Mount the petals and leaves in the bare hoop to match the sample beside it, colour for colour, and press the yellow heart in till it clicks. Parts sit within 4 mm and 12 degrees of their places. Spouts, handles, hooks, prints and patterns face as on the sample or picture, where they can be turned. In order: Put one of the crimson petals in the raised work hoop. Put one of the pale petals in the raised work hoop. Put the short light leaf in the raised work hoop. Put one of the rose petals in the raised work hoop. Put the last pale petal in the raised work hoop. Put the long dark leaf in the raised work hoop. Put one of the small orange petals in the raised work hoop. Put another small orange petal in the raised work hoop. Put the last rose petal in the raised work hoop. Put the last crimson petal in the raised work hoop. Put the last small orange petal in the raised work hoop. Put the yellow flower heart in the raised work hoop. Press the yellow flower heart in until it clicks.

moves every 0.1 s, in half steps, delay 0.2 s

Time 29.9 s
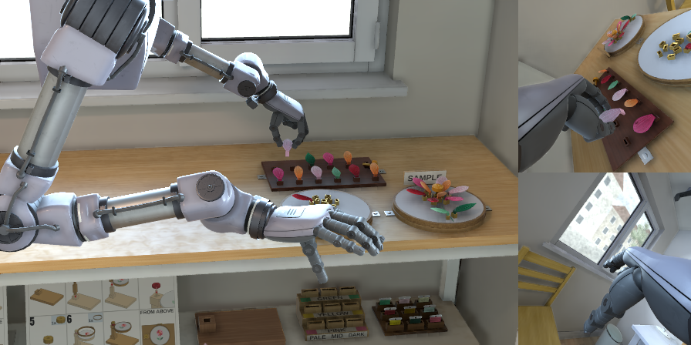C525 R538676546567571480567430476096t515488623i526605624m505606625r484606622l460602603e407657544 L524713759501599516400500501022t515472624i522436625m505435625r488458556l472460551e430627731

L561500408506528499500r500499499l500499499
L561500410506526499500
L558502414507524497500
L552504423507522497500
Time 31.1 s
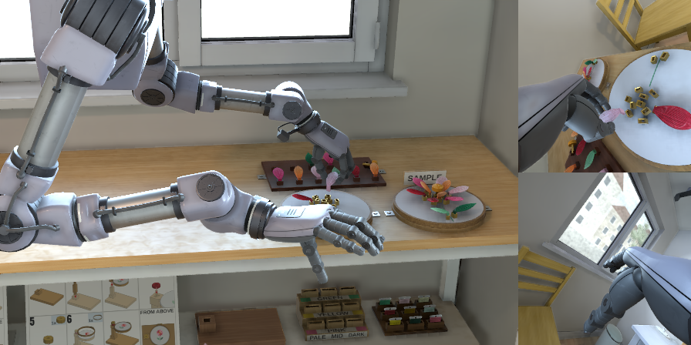C525 R538676546567571480567430476096t515488623i526605624m505606625r484606622l460602603e407657545 L548720724510597524407500537022t515472624i522436625m505435625r488457556l472459550e445655704

hold
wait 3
L498502500498498498500
L496504499496496497500
L496506499498496498500
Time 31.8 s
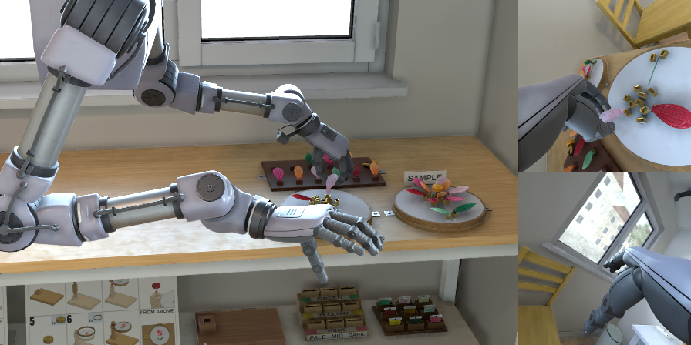C525 R538676546567571480567430476096t515488623i526605624m505606625r484606622l460602603e407657544 L548721724510597524407501537022t515472624i522436625m505435625r488457556l472459550e446655704

L500506500
L502506498
L502504500
hold
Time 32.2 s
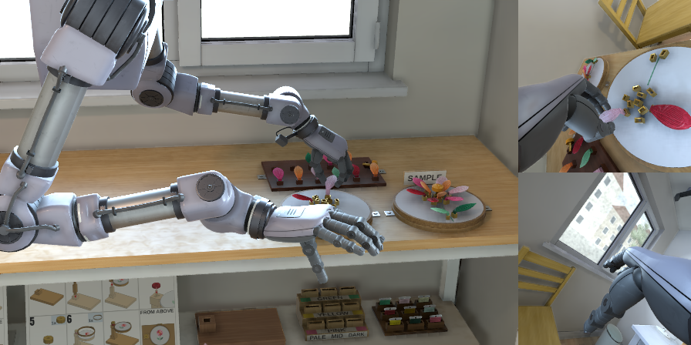C525 R538676546567571480567430476096t515488623i526605624m505606625r484606622l460602603e407657544 L547722724511597523406502535022t515472624i522436625m505435625r488457556l472459550e445655703

L500504500
L500504500505500497500
L498504498511500494500
L499504496513500494500
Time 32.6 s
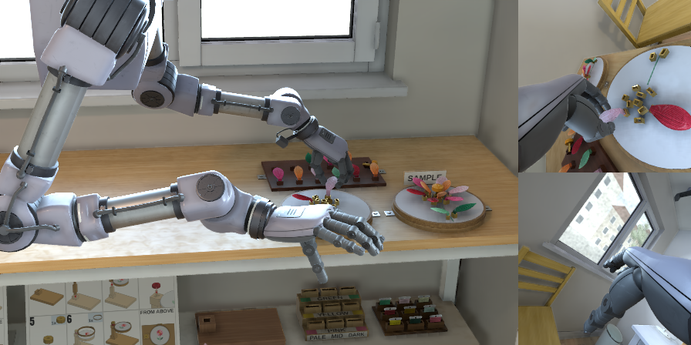C525 R538676546567571480567430476096t515488623i526605624m505606625r484606622l460602603e407657544 L548723724511597523406502535022t515472624i522436625m505435625r488457556l472459550e445655703

L499504496511500496500
hold
hold
hold
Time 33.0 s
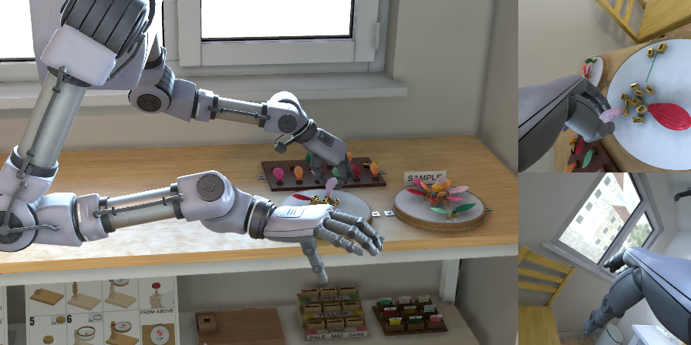C525 R538676546567571480567430476096t515488623i526605624m505606625r484606622l460602603e407657544 L548723724514594530406503535021t515472624i522436625m505435625r488457556l472459550e444657700

hold
hold
L498504500504500499500t504473490i499514495m500513495
L498506500507500497500t504471489i499515495
L498508498507500497500
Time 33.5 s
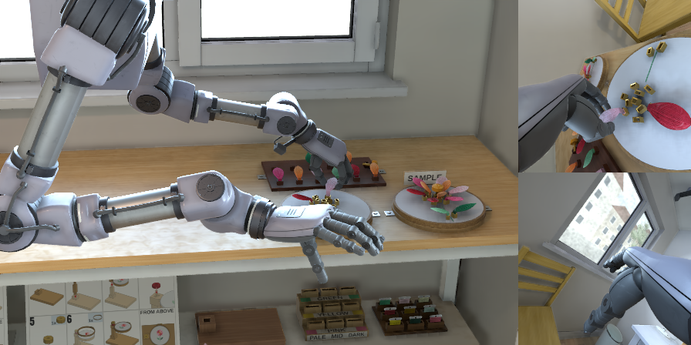C525 R538676546567571480567430476096t515488623i526605624m505606625r484606622l460602603e407657544 L548723724515594531407503535021t515472624i522436625m505435625r488457556l472459550e443657699

L498508498507500497500m500514494
L498510498
L498510500
L498510500
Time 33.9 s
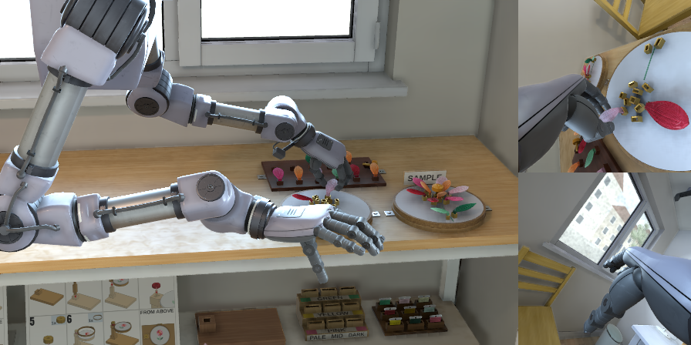C525 R538676546567571480567430476096t515488623i526605624m505606625r484606622l460602603e407657544 L548724724517592535407503535021t514471624i522436625m505435625r488457556l472459550e443658697

L498508500
hold
hold
hold
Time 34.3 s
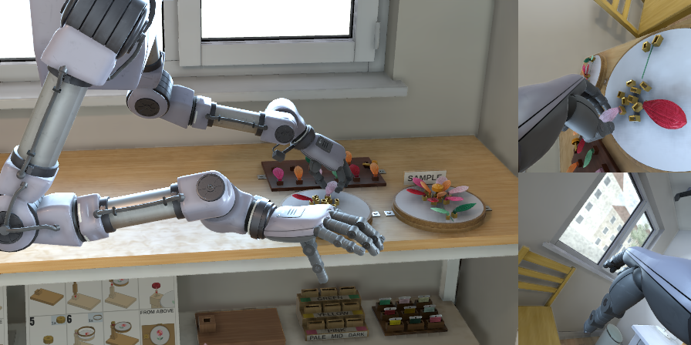C525 R538676546567571480567430476096t515488623i526605624m505606625r484606622l460602603e407657544 L548726724517592535407503536021t514471624i522436625m505435625r488457556l472459550e443659696

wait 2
Lt503485496i499508498m500507497
Lt501500500i500501500m500501500
Lt500501500i500499500m500499500
hold
Lt500500499i500499500m500499500
